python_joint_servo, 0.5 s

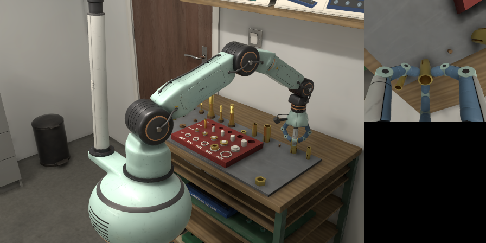R joints 10 58 62 1 55 -41, 636 -113 880, 1 0 -100, 86 51 1, 24, tips 0 -20 133, 18 10 133, -16 10 133. Torso joints 310. Base. Camera -627 -891 1681, 58 69 -44, 76 -65 -3
arm.servo_j([0.174, 1.006, 1.079, 0.021, 0.962, -0.714])
arm.gripper.move(0.024)
arm.move_thumb(0.000, -0.020, 0.133)
arm.move_index(0.018, 0.010, 0.133)
arm.move_middle(-0.016, 0.010, 0.133)
torso.move(0.310)
base.move(0.000, 0.000, 0.000)

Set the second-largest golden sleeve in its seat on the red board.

arm.servo_j([0.174, 0.994, 1.081, 0.021, 0.971, -0.714])
arm.gripper.move(0.007)
arm.move_thumb(0.000, -0.017, 0.131)
arm.move_index(0.013, 0.007, 0.129)
arm.move_middle(-0.012, 0.007, 0.130)
